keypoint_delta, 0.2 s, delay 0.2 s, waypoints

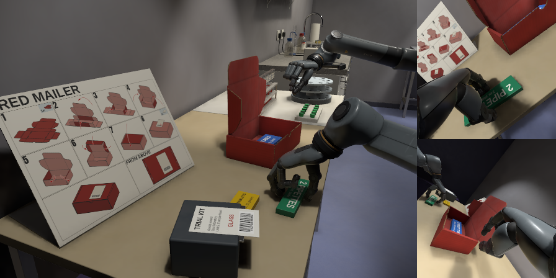R 297 246 1123, -46 83 -33, -68 -56 -48, 4, tips 17 32 123, 25 61 125, 6 44 75, -13 40 67. L 198 386 654, 0 100 -1, 88 -1 -47, 47, tips 17 -16 124, 27 -79 125, 6 -79 124, -13 -40 65. Base. Camera 404, 0 36 93, 100 1 0

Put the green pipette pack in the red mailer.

R499500499504504504498499499t500500500i500500500m500500500r500500500 L500508499507500498494500505t500505500i500497500m500498500r500499502 B500500500
